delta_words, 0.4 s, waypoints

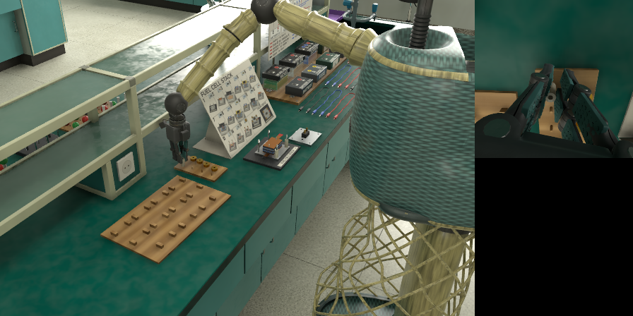R -231 1056 1686, 0 100 0, 73 0 69, 13. Base. Camera 1934, 0 53 85, 100 0 0

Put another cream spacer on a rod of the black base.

R right 5 up 60 close 5 B500500500
